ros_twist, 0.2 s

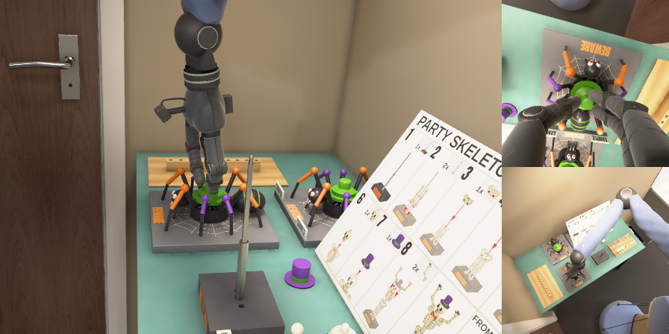R 689 -248 893, 14 -3 -99, 52 85 4, 15, tips 0 -19 176, 15 15 177, -15 22 178. Base. Camera 20 -826 1276, 75 55 -37, 61 -79 8

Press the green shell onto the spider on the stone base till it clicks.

twist: {linear: {x: -0.003, y: -0.001, z: 0.064}, angular: {x: 0.00, y: 0.00, z: 0.00}}
gripper: {position: 0.033}
thumb: {thumb_x: 0.000, thumb_y: -0.036, thumb_z: 0.000}
index: {index_x: 0.000, index_y: 0.062, index_z: 0.000}
middle: {middle_x: 0.000, middle_y: 0.025, middle_z: 0.000}
cmd_vel: {linear: {x: 0.000, y: 0.000}, angular: {z: 0.00}}
